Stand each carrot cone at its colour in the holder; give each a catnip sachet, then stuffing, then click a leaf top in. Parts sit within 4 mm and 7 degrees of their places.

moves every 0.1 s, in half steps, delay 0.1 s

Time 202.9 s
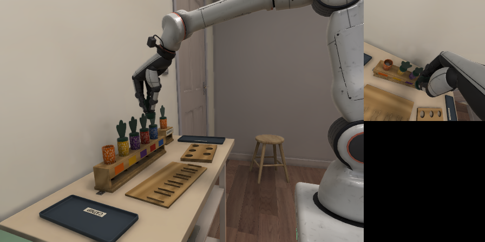C511 R460524438501600501415500553000t521555676i534572678m510574677r485560580l469559573e584455381

R416500431498486503500t503521493i496488495m498491496r500501499
R417506434499486502500t503523492i496487495m498490496
R416518436499486502500t503524491i496486494m498490495
R422530444499486502500
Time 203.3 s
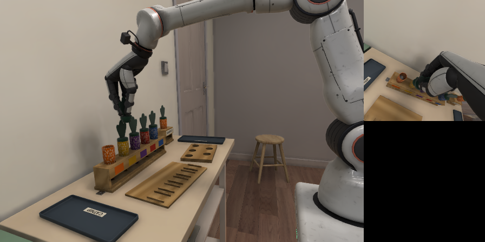C511 R441525424501600500410501544000t521555676i533572678m508574677r486561579l469559572e572459383

R441548459498488503500
R461562475498490503500
R483556489499492504500
R497542498
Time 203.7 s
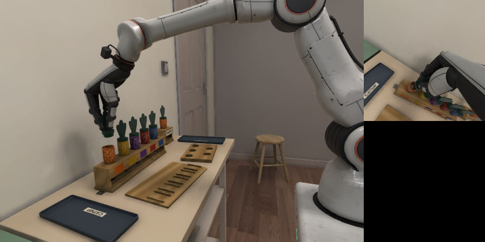C511 R431537417501600500407501537000t521555676i533572678m508574677r486561579l469559572e563463383

R503520502
Rt503521492i497488495m500491496
Rt503516495i498490496m501494497r500501499
hold
